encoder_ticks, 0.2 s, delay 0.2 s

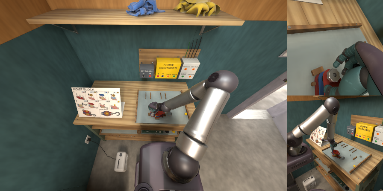R joints 31 55 35 122 -2 -15 -51, 463 91 87, 0 0 -100, 78 63 0, 25, tips 15 19 124, 15 74 125, 6 43 74, -10 40 66, -21 39 59. Torso joints 825. Base. Camera 19 156 865, 63 2 -78, 3 -100 0
2399,2678,2451,3435,2022,1874,1462,25,15,19,124,15,74,125,6,43,74,-10,40,66,-21,39,59,825,0,0,2048

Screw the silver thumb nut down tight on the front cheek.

2545,2852,2650,3227,1755,2407,1125,25,15,19,124,15,74,125,6,43,75,-10,40,66,-21,40,59,824,0,0,2048
